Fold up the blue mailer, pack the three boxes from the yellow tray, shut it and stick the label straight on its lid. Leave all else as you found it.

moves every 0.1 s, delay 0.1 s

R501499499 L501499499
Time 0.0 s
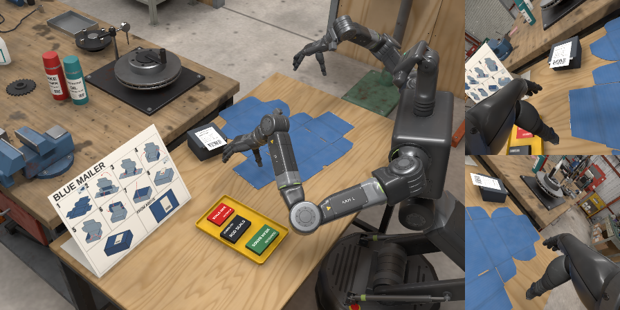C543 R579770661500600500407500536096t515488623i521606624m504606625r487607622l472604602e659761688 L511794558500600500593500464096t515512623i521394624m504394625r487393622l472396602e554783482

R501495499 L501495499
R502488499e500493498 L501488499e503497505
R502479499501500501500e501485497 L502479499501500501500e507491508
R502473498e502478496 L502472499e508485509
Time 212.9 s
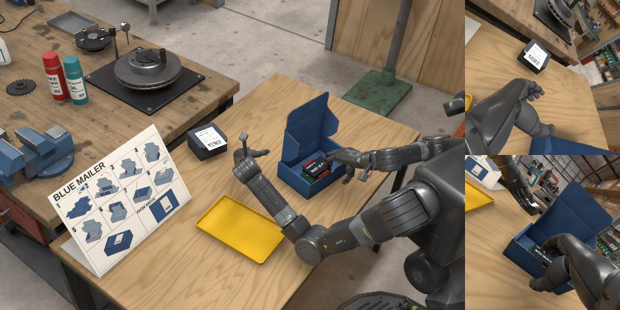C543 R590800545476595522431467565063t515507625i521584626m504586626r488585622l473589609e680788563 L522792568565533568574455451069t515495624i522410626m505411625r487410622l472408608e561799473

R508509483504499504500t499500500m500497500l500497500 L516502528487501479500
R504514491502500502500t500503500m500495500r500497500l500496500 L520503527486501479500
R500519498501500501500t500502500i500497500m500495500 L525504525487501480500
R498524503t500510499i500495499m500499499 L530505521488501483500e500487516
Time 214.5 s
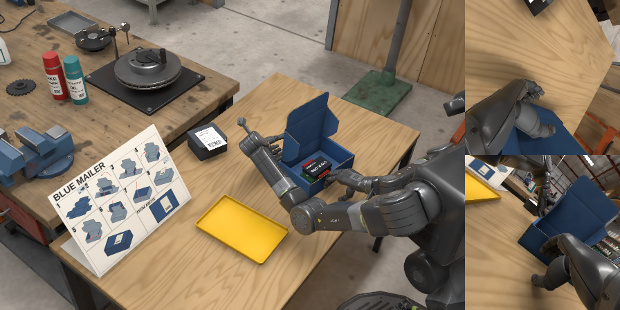C543 R590817542469591529433458561050t515515624i521579626m504579625r488580622l472582609e686794558 L547798586581515557533409476069t515495624i522410626m505411625r487410622l472408608e560788489

L512502493504506505500
L510499493507510508500l501502501
Rm500502501 L510499493508512510500
L510499493508513511500t500501500l500501501
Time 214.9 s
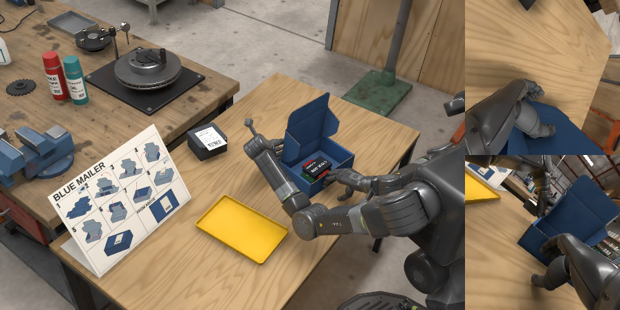C543 R589817542469590529434457561049t515515624i521579626m504578625r488580622l472582609e686794558 L551799583585517550537413467069t516495624i522410626m505411625r487410622l473409609e561791486

L509499494508512512500l499499500
Rm500503501 L509500494508512512500t497501500
L509500494507511513500t494502500
Rm500504500 L510501493507511514500t493502500
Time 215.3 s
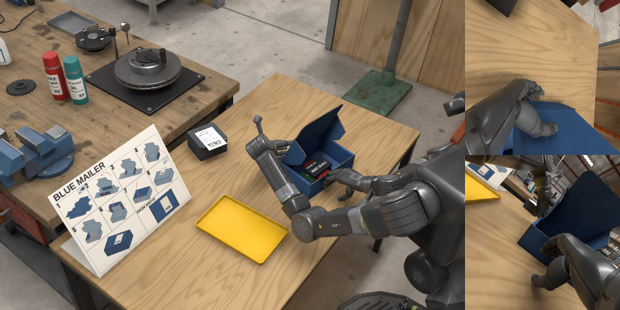C543 R590817542469590529434457561049t515514625i521579626m504578626r488580622l472582609e686794558 L554800580589527537543425450068t520494624i522410626m505411625r487410622l473409609e560792484

L510501493508510515500t492502500
L509501493508509515500t491503500
Rm499504500 L509502493508508516500t490503499
L508503493508507516500t490504499
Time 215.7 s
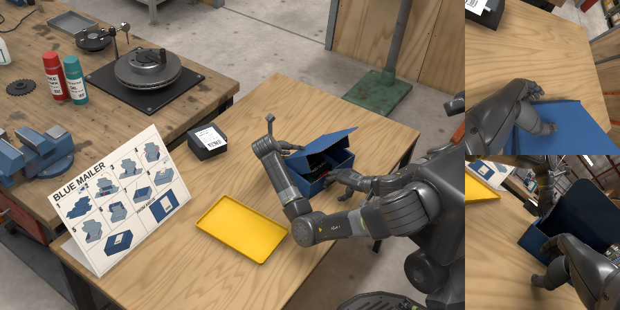C543 R590817542469590529434457561049t515514625i521579626m504578625r488580622l472582609e686794558 L558800578586541529550441437068t518494625i522410626m505411625r487410622l473409608e560794481

L508503493509507516500t491504499
Rm500504501 L508503494508506515500
L506502496505504510500t494503499
Lt498502499
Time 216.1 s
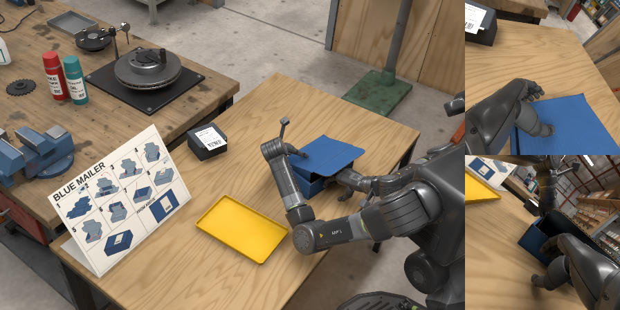C543 R590817542469590529433457561050t515514625i521579626m504579625r488580622l472582609e686794558 L560802575578556527554460426070t513496625i522410626m505411625r487410622l473408608e561797476

Rm500504500 Lt502496500i499502500m500501500
L501500499501500500500t502490500i499505500m500502500
Lt502491500
Rm500505500 Lt500495500i500501500m499500500
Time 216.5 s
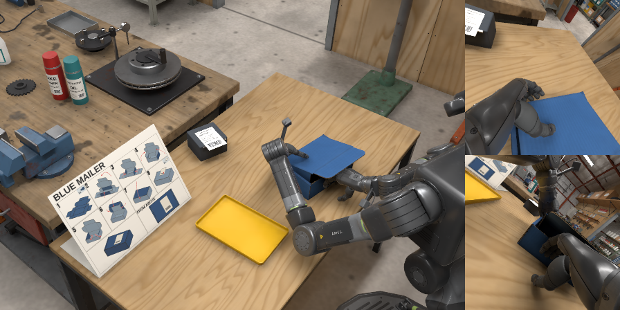C543 R590817542469590529433457561050t515514625i521579626m504579625r488580622l472582609e686794558 L560802575578556527554461425064t516492624i521414626m505413625r487410622l473408608e561798475

Lt499500500
R501498501500499500500t500499500i500501500m500506500l500501500 Lt499502500i500498500m500499500
R512494493500494502500t500493500i500506500m500512500r500506500l500507500e513496508 Li500498500m500499500
R527487483501487506500t500488500i500512500m500519500r500512500l500511499e531493514 Lt498503500i500498500
